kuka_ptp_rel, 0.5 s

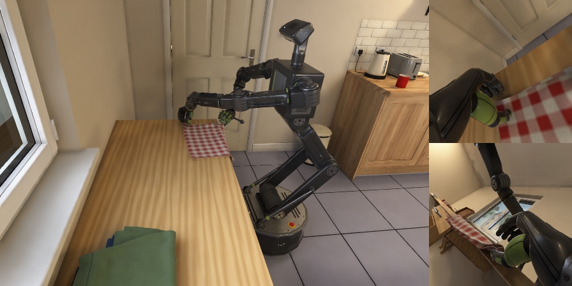R joints 45 63 -109 94 40 70 -12, 347 -170 810, 56 75 -34, -7 45 89, 30, tips 15 25 124, 21 70 126, 4 70 125, -13 70 121, -27 72 109. L joints 75 -19 -93 25 102 -45 -46, 574 -193 817, 14 4 -99, -19 98 1, 40, tips 15 -19 124, 21 -74 125, 4 -74 125, -13 -75 122, -27 -77 109. Torso joints 393. Base. Camera 690 1320 1574, -17 -85 -51, -99 16 5

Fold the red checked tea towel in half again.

R: PTP_REL {A1 0.10, A2 0.37, A3 0.14, A4 1.09, A5 0.06, A6 -0.71, A7 -0.30}
R: GRIP(22.6)
R: SET_thumb({thumb_x 0.7, thumb_y 7.7, thumb_z -1.0})
R: SET_index({index_x 0.0, index_y -5.5, index_z -1.2})
R: SET_middle({middle_x 0.7, middle_y -2.5, middle_z -0.2})
R: SET_ring({ring_x 0.0, ring_y -3.4, ring_z 0.2})
R: SET_little({little_x -0.4, little_y -3.5, little_z 0.1})
L: PTP_REL {A1 -0.51, A2 -0.92, A3 0.51, A4 -2.02, A5 0.29, A6 -0.13, A7 -1.51}
L: GRIP(40.4)
